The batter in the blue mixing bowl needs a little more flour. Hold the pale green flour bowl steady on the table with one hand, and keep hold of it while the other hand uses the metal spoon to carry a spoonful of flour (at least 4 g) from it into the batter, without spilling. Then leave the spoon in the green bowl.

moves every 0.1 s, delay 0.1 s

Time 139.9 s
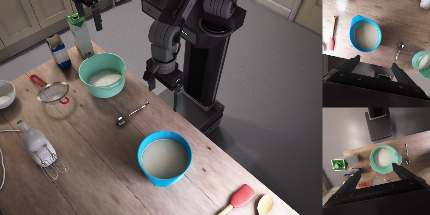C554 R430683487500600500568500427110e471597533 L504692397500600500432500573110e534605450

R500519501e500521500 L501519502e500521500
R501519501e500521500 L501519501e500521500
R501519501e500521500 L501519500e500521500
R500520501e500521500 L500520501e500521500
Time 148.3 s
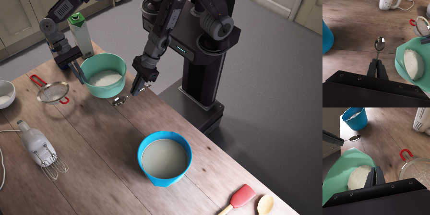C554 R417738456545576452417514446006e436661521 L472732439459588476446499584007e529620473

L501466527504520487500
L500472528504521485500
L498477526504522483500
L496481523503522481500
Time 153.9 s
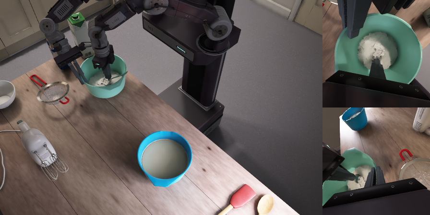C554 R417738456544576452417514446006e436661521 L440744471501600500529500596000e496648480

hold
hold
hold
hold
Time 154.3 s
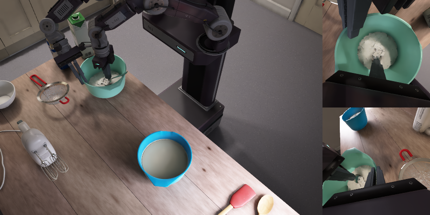C554 R417738456544576452417514446005e436661521 L440744471501600500529500596000e496648480

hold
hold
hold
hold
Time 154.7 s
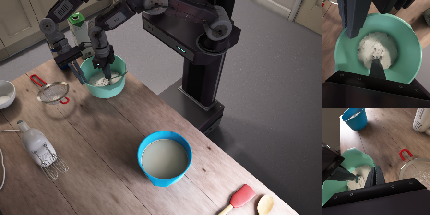C554 R417738456544576452417514446005e436661521 L440744471501600500529500596000e496648480

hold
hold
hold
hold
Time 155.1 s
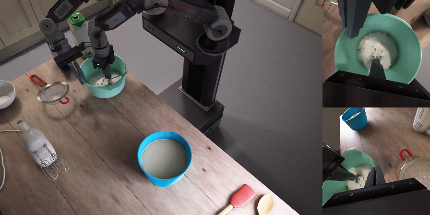C554 R417738456544576452417514446005e436661521 L440744471501600500529500596000e496648480

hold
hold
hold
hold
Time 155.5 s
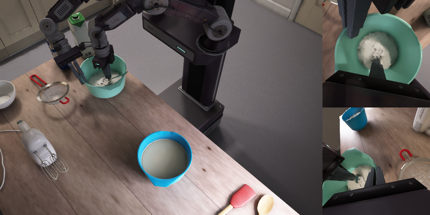C554 R417738456544576452417514446005e436661521 L440744471501600500529500596000e496648480

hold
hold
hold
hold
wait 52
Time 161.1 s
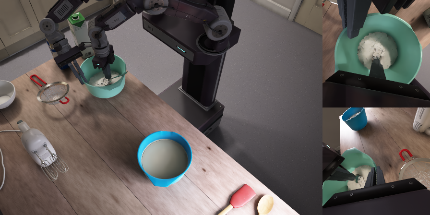C554 R417738456544576452417514446005e436661521 L440744471501600500529500596000e496648480

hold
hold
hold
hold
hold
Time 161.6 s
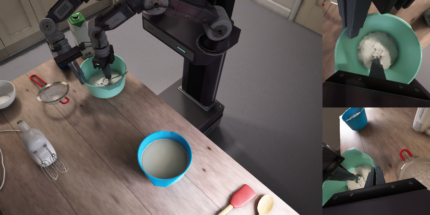C554 R417738456544576452417514446005e436661521 L440744471501600500529500596000e496648480

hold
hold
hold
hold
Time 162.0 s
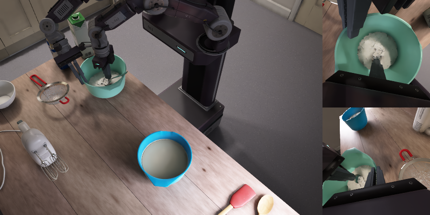C554 R417738456544576452417514446005e436661521 L440744471501600500529500596000e496648480

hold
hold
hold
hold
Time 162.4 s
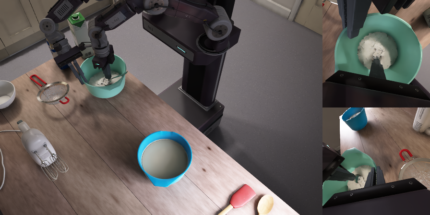C554 R417738456544576452417514446005e436661521 L440744471501600500529500596000e496648480

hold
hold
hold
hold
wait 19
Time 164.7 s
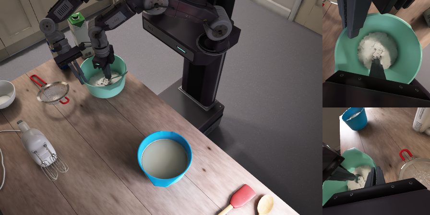C554 R417738456544576452417514446005e436661521 L440744471501600500529500596000e496648480

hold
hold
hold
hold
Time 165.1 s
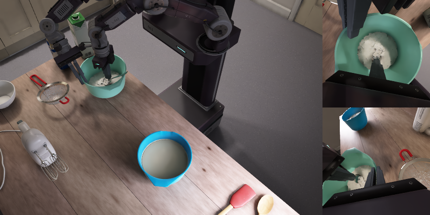C554 R417738456544576452417514446005e436661521 L440744471501600500529500596000e496648480

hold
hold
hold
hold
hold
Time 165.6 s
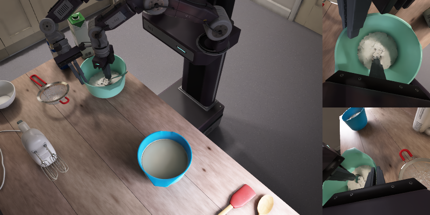C554 R417738456544576452417514446005e436661521 L440744471501600500529500596000e496648480

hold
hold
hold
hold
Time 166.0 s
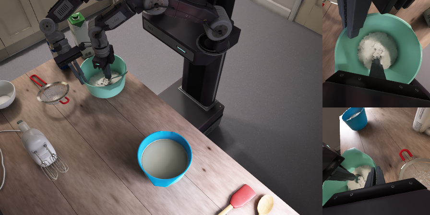C554 R417738456544576452417514446005e436661521 L440744471501600500529500596000e496648480

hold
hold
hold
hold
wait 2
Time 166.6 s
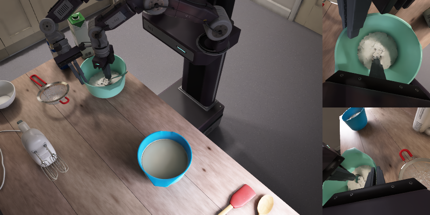C554 R417738456544576452417514446005e436661521 L440744471501600500529500596000e496648480

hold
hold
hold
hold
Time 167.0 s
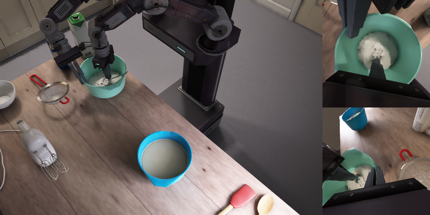C554 R417738456544576452417514446005e436661521 L440744471501600500529500596000e496648480

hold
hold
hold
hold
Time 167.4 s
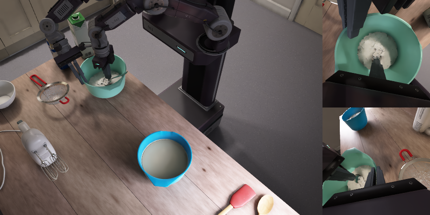C554 R417738456544576452417514446005e436661521 L440744471501600500529500596000e496648480

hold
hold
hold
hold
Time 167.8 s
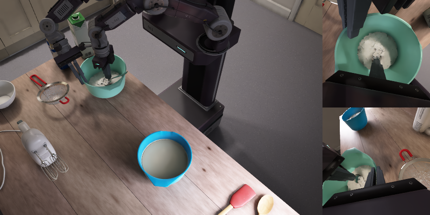C554 R417738456544576452417514446005e436661521 L440744471501600500529500596000e496648480

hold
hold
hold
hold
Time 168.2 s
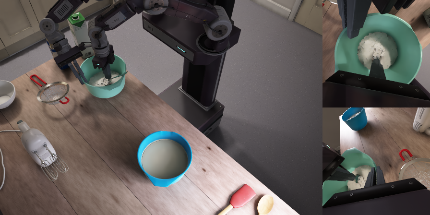C554 R417738456544576452417514446005e436661521 L440744471501600500529500596000e496648480

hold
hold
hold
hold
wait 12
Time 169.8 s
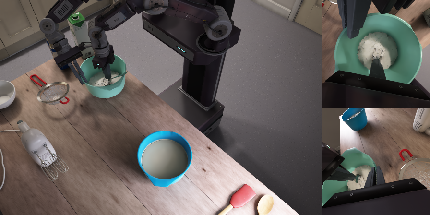C554 R417738456544576452417514446005e436661521 L440744471501600500529500596000e496648480

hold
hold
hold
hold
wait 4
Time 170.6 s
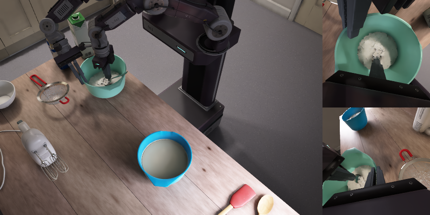C554 R416738456544576452417514446005e436661521 L440744471501600500529500596000e496648480

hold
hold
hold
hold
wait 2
